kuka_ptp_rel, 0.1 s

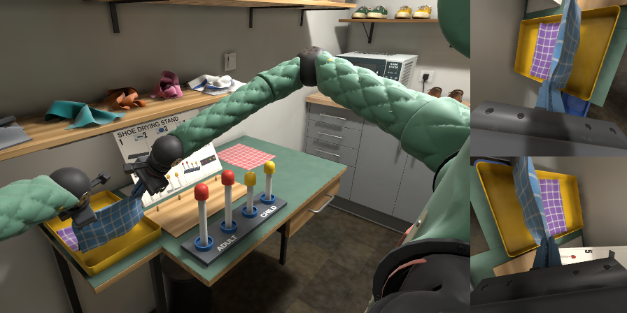R joints 105 26 -118 103 -123 47 1, 875 18 155, 59 22 -78, 80 0 61, 3. L joints 97 48 -109 108 -121 48 -20, 875 186 156, 59 -22 -77, -79 0 -61, 3. Torso joints 657. Base. Camera 115 411 645, 61 -68 -42, -75 -67 0

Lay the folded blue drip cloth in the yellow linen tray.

R: PTP_REL {A1 -0.56, A2 -0.22, A3 -0.13, A4 -0.66, A5 0.88, A6 -0.38, A7 -0.70}
R: GRIP(5.7)
L: PTP_REL {A1 -0.43, A2 -0.30, A3 -0.27, A4 -0.65, A5 0.57, A6 -0.40, A7 -0.40}
L: GRIP(5.8)
SET_torso({t1 1.7})
